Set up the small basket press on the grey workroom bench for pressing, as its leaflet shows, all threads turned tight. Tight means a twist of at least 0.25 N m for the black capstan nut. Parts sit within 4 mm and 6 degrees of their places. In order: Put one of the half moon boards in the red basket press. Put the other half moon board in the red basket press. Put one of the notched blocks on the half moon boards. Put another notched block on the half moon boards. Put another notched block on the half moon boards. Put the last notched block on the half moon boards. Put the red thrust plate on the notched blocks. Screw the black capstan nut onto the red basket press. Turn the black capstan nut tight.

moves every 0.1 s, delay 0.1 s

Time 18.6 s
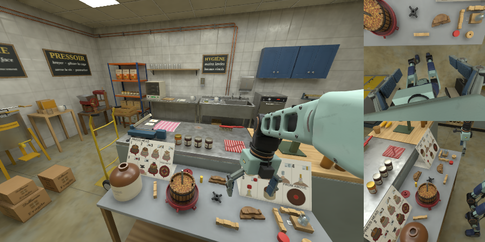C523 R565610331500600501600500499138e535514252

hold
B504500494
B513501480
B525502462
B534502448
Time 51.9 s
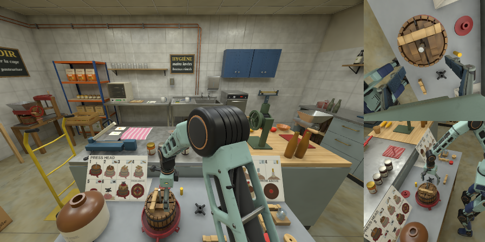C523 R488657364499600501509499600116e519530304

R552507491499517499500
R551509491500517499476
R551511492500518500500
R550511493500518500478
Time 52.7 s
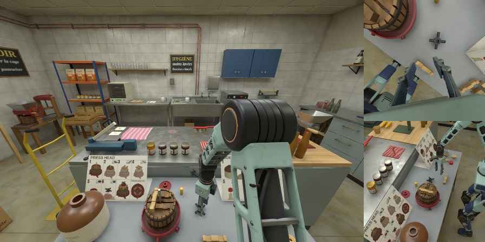C523 R535666356499600500561501579049e535527302

R550514496500520500500e516507510
R551513497500520500500e519508510
R549512497500519499500
R549513498500519499500
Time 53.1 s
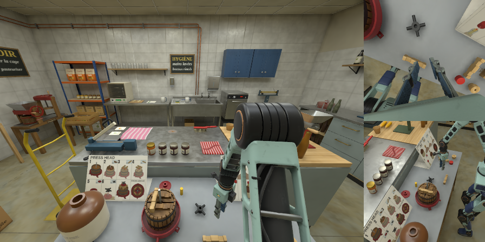C523 R555671354499600500580501560036e541529305

R550513500500519499500
R551512500500519499500
R551512500500519499500
R551513500500518500500
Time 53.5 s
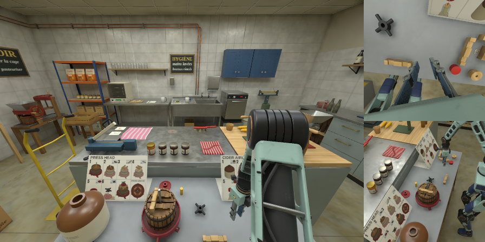C523 R579677353500600500595501531036e554536311

R550513501500516500500
R550513501501516499500
R547513501501515499500
R542512501500511499500
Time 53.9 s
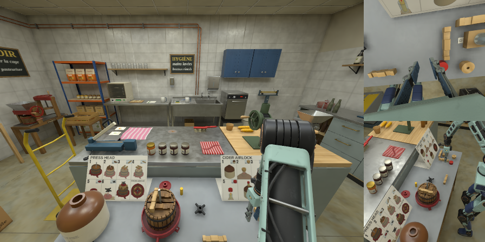C523 R599682353499600500600501509036e563542314

R535511502500507499500
R525509501
R517508500
R510506501
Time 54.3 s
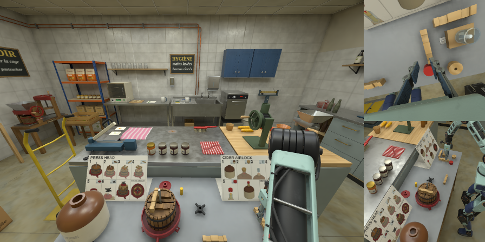C523 R615687353500600500600500497036e573551317

hold
hold
hold
hold
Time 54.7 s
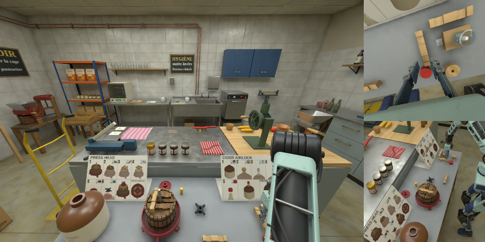C523 R617689353500600500600500497036e574552317

R503506503500501500500
R505513506
R504519505
R502521502
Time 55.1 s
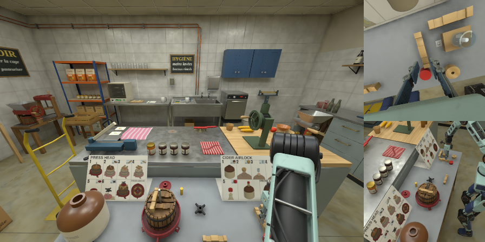C523 R618692355500600500600500496036e576556319

R500516500
R500510500
R500504501
R500502500
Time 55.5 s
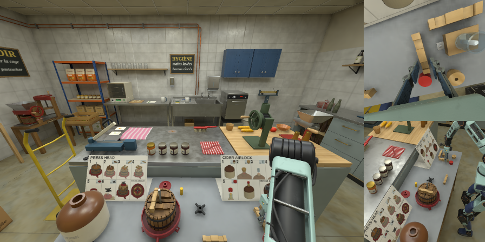C523 R619698355500600500600500496036e577559321

hold
R500500499500500500473
hold
hold
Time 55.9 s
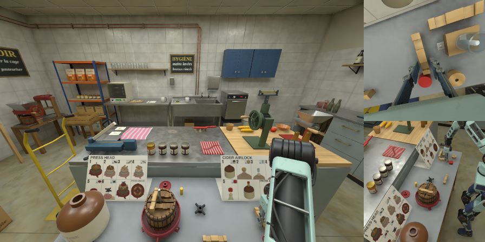C523 R619699355500600500600500496028e577559321

hold
hold
hold
R500498500
R498490501
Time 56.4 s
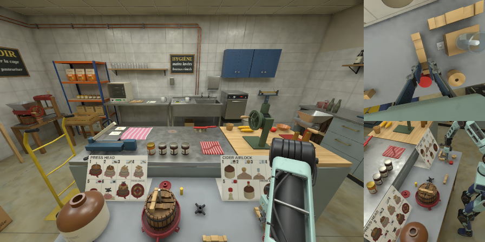C523 R619699355500600500600500496022e577559321

R494480502
R485473503
R474470504
R464470506e468475496
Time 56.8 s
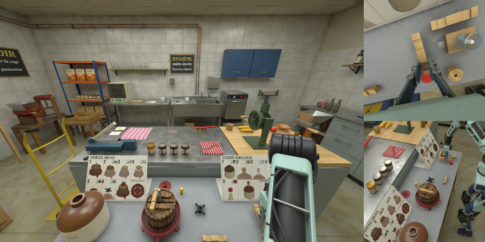C523 R615691356500600500600500496021e573553319

R457474507
R453478508
R451480508
R451480508
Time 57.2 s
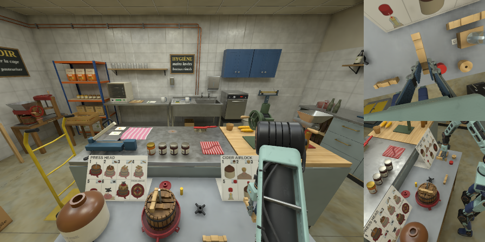C523 R597680359500600500600500496021e559543317

R452479508
R453476508
R453474507
R455474504
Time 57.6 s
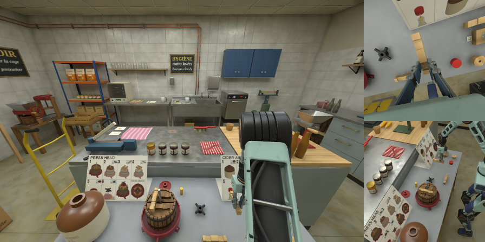C523 R576670363500600500600500496021e545535312

R455474503
R453477501500499500500
R450480499
R449484498
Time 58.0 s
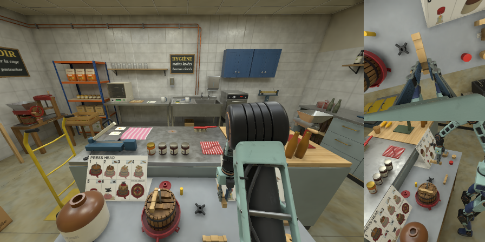C523 R556659365500600501600500497021e534529304

R449488497
R448492496
R448495496
R447496495
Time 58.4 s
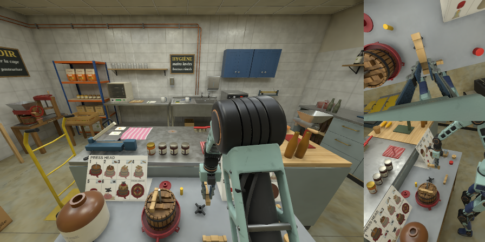C523 R533653364501600501600499497021e526525298

R446497495
R447499495e479502496
R448501495
R449502495
